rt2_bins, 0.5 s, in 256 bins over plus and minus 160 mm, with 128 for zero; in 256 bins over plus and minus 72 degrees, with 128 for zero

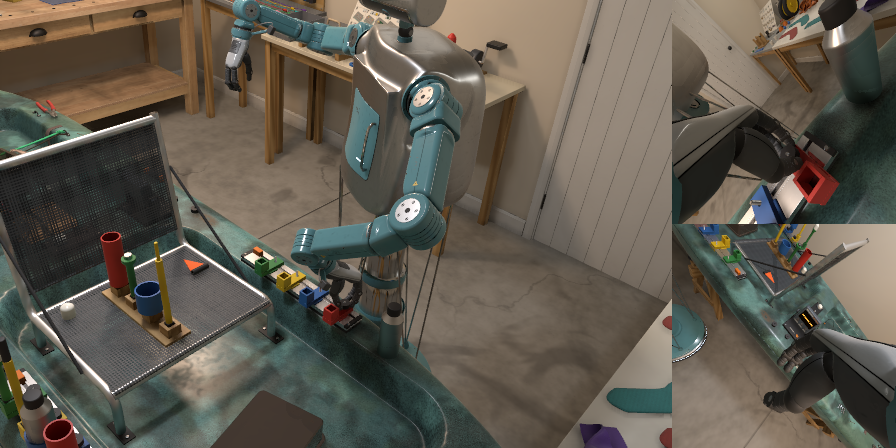R 363 -459 308, -23 -20 -95, 73 61 -31, 44, tips 15 17 125, 23 76 125, 7 76 126. L 240 322 29, -1 0 -100, 97 25 -1, 16, tips 21 -30 124, 25 -62 125, 4 -60 124. Base. Camera 662 1452 1066, -27 -79 -55, -96 28 6

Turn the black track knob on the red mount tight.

0 128 128 128 128 128 128 139 128 128 128 128 128 128 128 128 128 128 128 128 128 128 164 202 138 158 142 131 112 134 127 115 134 128 128 128
